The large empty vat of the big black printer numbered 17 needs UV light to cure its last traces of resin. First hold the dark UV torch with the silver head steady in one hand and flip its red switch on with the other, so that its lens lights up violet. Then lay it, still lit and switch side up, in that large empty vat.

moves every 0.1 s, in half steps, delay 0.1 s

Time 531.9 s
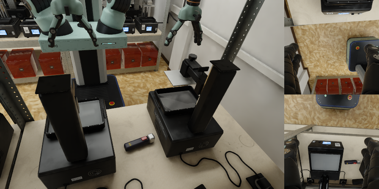C541 R429580423500600500595500531152t500408677i515590678m485590678e364466464 L558584460500600500405500470152t500592677i515409678m485409678e513471523

hold
Rt500504500i500497500m500497500 L485504491500506500500t500496500i500504500m500504500
Rt500507500i500493500m500493500 L461510477500514500500t500493500i500508500m500508500
Rt500510500i500490500m500490500 L433516461502524499500t500490500i500510500m500510500
Rt500510500i500490500m500490500 L415524450502530499500t500490500i500510500m500510500
Rt500509499i500490499m500490499 L405532445502534499500t500491500i500510500m500510500
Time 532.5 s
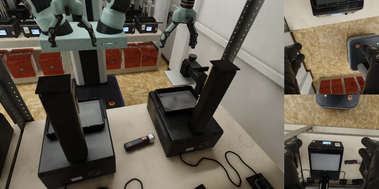C541 R429580423500600500595500531141t500417677i515581679m485581679e364466464 L548587454500600501402501482141t500583677i515419678m485419678e512471522

Rt500507499i500490499m500490499 L404538443500534497500t500493500i500510500m500510500
Rt500506500i500490500m500490500 L407540444499534498500t500494500i500510500m500510500
Rt500506500i500490500m500490500 L408542445497534500500t500494500i500511500m500511500
Rt500507500i500489500m500489500 L412546444496534498500t500493500i500511500m500511500
Rt500508500i500489500m500489500 L413550442494534499500t500493500i500511500m500511500
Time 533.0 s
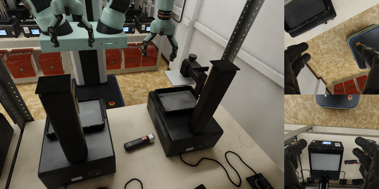C541 R429580423500600500595500531113t500429677i515565678m485565678e364466464 L524597439502600500401502513113t500571677i515435678m485435678e510473510

Rt500508500i500489500m500489500 L419552437494536499500t500492500i500511500m500511500
Rt500508500i500489500m500489500 L427552430494536502500t500492500i500511500m500511500
Rt500508500i500488500m500488500 L441554422494536502500t500491500i500511500m500511500
Rt500509500i500490500m500490500 L454556414494536502500t500491500i500511500m500511500
Rt500509500i500495500m500495500 L469558407494536502500t500491500i500505500m500505500
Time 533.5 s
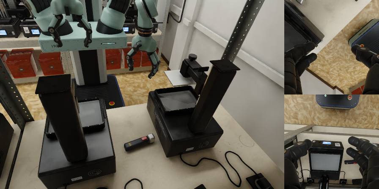C541 R429580423500600500595500531084t500441677i515548678m485548678e364466464 L505611421502600496410503544084t500559677i515452678m485452678e509480491

Rt500509500i500496500m500496500 L485560404494534505500t500491500i500505500m500505500e521570424
Rt500509500i500498500m500498500 L500562403494532505500t500491500e528580429
Rt500503500i500496500m500496500 L509564406495530504500t500500499i500501500m500501500
Rt500511499i500490499m500490499 L514566405495528504500t500493499i500507499m500507499
Rt500502500i500501500m500501500 L517568405497526505500t500498500i500501500m500501500
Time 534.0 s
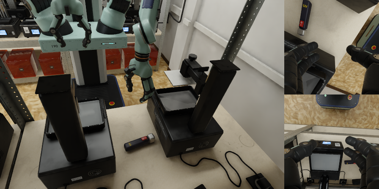C541 R429580423500600500595500531066t500453677i515542678m485542678e364466464 L502628396496600493427502569068t500549677i515458678m485458678e512499470

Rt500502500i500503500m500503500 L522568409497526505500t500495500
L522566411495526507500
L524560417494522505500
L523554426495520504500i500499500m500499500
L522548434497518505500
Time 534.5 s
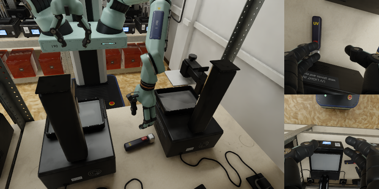C541 R429580423500600500595500531063t500456676i515542678m485542678e364466464 L507645373489599493444500583062t500544677i515459678m485459678e515526455

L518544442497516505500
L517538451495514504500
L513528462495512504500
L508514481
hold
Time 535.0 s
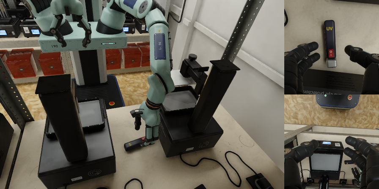C541 R429580423500600500595500531063t500456676i515542678m485542678e364466464 L510654360484598493456499590062t500543677i515459678m485459678e511550447

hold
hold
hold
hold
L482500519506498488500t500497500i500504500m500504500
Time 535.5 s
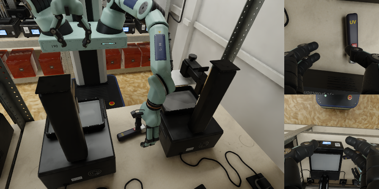C541 R429580423500600500595500531063t500456676i515542678m485542678e364466464 L510654360484598492456500590062t500543677i515459678m485459678e511551447

L464500539511496476500i500503500m500503500
L450498550516496469500t500489498i500509498m500509498
L453504553516494469500t500498500i500501500m500501500e441450483
L469530538513496477500
L488552517t500503501
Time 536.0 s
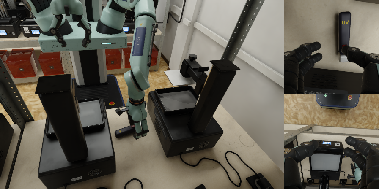C541 R429580423500600500595500531063t500456676i515542678m485542678e364466464 L501656371505600502453500588050t500537676i515464678m485464678e502539444

R500500500 L498556504i500499500m500499500
L500546500
L501548502
L501546502498500497500
Lt500502504
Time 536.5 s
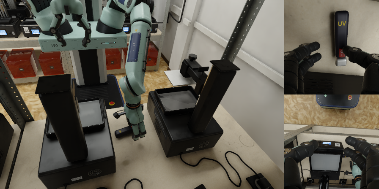C541 R429579424500600500595500531063t500456676i515542678m485542678e364465464 L501660372506600507453497588053t500538674i515462678m485462678e499544442

hold
hold
L501522502493494495500t500503504
L501504504492486496500t500503504
L502500503492470496500t500504504
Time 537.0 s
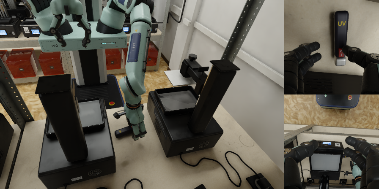C541 R429580423500600500595500530063t500456676i515542678m485542678e364466464 L501660372506600507450496587052t500537676i515462678m485462678e498544442

L504500505490454497500
L502496503492446499500
L502500503494444502500t500499500
L502500503494444502500t500499499
L504500505494444502500t500499499
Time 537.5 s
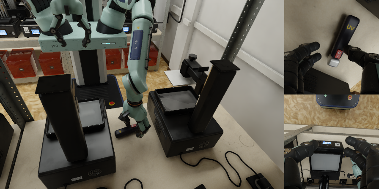C541 R429579423500600500595500531063t500456676i515542678m485542678e364466464 L501660373503600505419500558056t500541679i515462678m485462678e499540443

L502500506494446502500t500499499e509488505
L501500504494446502500t500499499
L501500504496444501500t500499498
L502498506496444501500
L502498506496446501500t500499499
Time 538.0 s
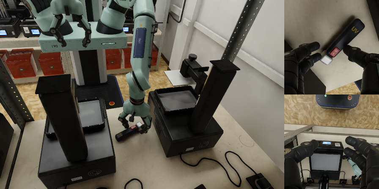C541 R429579423500600500595500531063t500456676i515542678m485542678e364466464 L502660375501600501401500511054t500539677i515462678m485462678e501536445

L504498505496446501500
L503500508496446501500
L503502508496444501500e497486502
L501500507496444501500e494488499
L502500506497446500500
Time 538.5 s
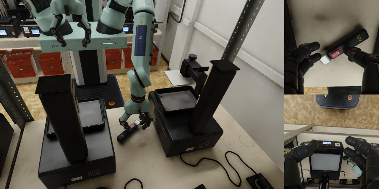C541 R429579423500600500595500531063t500456676i515542678m485542678e364466464 L503659376500600497408499462054t500539676i515462678m485462678e499532445

L502500506497446500500
L502502506497446500500
L499502506497446500500
L502502506497446500500
L502500506496446498500
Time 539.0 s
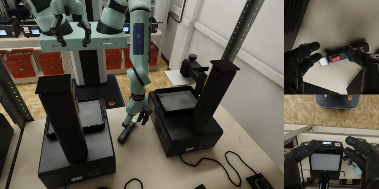C541 R429580423500600500595500531063t500456676i515542678m485542678e364466464 L503659378502600495437498422054t500539676i515462678m485462678e495528445

L502500506498444497500
L499500506499444498500e475496494
L501502504499446498500
L502502506499446498500
L501502504499446498500e453502489
